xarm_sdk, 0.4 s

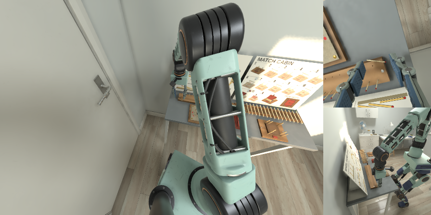R 461 286 65, -1 -14 -99, -18 97 -14, 54. Camera -19 168 650, 48 26 -84, 47 -88 0
arm.set_servo_cartesian([461.0, 286.1, 65.3, -172.1, -2.0, -169.7])
arm.set_gripper_position(330)

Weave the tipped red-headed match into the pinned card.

arm.set_servo_cartesian([462.8, 279.5, 55.1, -179.5, 0.3, -187.2])
